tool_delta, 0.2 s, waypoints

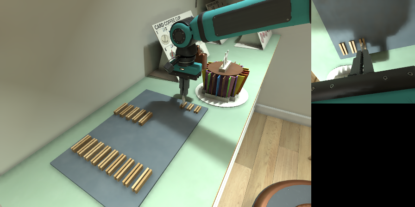R 91 386 623, 0 100 0, -83 0 55, 2. Camera 462, -3 57 82, 100 5 0

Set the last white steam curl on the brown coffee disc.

R501500480500500500498
